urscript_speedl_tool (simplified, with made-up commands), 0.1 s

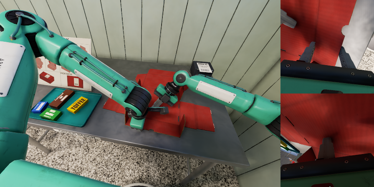R 71 483 391, -57 81 -16, 79 48 -38, 0. L 4 474 297, 6 97 24, -24 25 -94, 60. Base. Head 12 44. Camera 500, 0 70 72, 100 0 0

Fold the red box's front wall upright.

right: speedl(in_tool([0.000, 0.000, 0.000, 0.00, 0.00, 0.00]), a=5)
right: rq_move(255)
left: speedl(in_tool([-0.004, -0.059, -0.037, 0.14, 0.05, 0.02]), a=5)
left: rq_move(118)
set_base([0.000, 0.000, 0.00])
set_head([0.00, 0.00])
